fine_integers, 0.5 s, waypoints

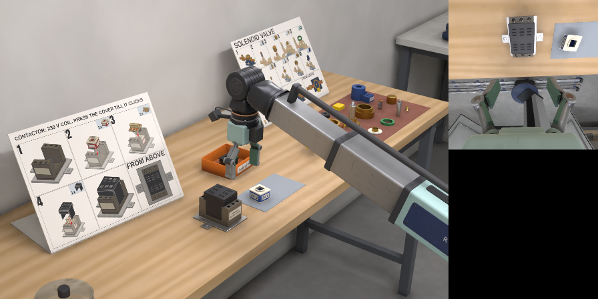R 525 -575 164, 0 0 -100, -73 -68 0, 86. Base. Camera 846 1037 1003, -15 -89 -43, -99 16 2
52522,-57477,16404,-28795,12524,-50,8597,0,0,0

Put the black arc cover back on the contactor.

52374,-57309,16488,-28786,12513,-6,8600,1,1,0
